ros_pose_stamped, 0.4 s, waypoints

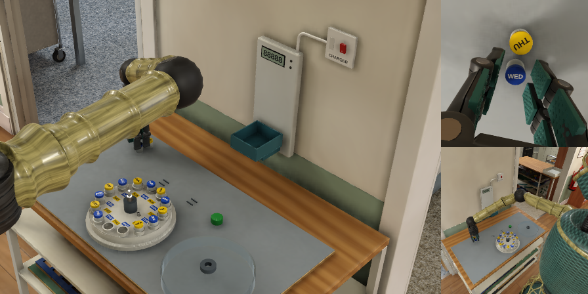R 828 138 56, -1 0 -100, -39 -92 1, 34. Base. Camera -396 -1066 1243, 66 48 -58, 60 -80 2
pose: {position: {x: 0.8284, y: 0.1384, z: 0.0562}, orientation: {x: 0.979, y: -0.202, z: -0.004, w: 0.002}}
gripper: {position: 0.0342}
base: {forward: 0.0000, left: 0.0000, turn_left: 0.000}

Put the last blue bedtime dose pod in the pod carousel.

pose: {position: {x: 0.8279, y: 0.1384, z: 0.0474}, orientation: {x: 0.979, y: -0.203, z: -0.002, w: 0.002}}
gripper: {position: 0.0162}
base: {forward: 0.0004, left: 0.0000, turn_left: -0.001}
